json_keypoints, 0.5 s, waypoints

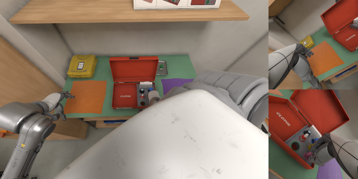R 244 -325 58, -10 -21 -97, 82 -58 4, 8, tips 17 39 134, 26 64 135, 7 63 136, -11 47 60. L 478 99 190, 0 0 -100, -81 59 0, 104, tips 9 10 133, 25 -112 135, 6 -113 135, -11 -113 131. Base. Head -40 60. Camera 104 -43 712, 39 -32 -86, -64 -77 0
{"right": {"points": [255.7, -300.0, 174.5, 232.3, -317.3, 57.2, 255.3, -333.5, 58.4], "thumb": [16.6, 38.8, 134.5], "index": [26.1, 63.7, 135.4], "middle": [7.1, 62.6, 135.7], "ring": [-10.8, 46.9, 60.3]}, "left": {"points": [478.7, 99.2, 310.4, 428.2, 135.3, 190.5, 528.3, 62.6, 190.3], "thumb": [8.8, 9.9, 133.1], "index": [24.9, -112.5, 134.8], "middle": [6.5, -112.6, 135.3], "ring": [-11.4, -113.3, 131.3]}, "base": [0.0, 0.0, 0.000], "head": [-0.695, 1.040]}

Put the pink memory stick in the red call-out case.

{"right": {"points": [255.5, -300.0, 164.7, 235.6, -319.6, 47.6, 251.9, -331.1, 48.5], "thumb": [18.6, 53.8, 129.5], "index": [24.4, 56.0, 132.7], "middle": [6.4, 55.2, 131.8], "ring": [-10.8, 46.2, 60.6]}, "left": {"points": [478.5, 99.3, 310.4, 428.1, 135.5, 190.6, 528.1, 62.8, 190.3]}}
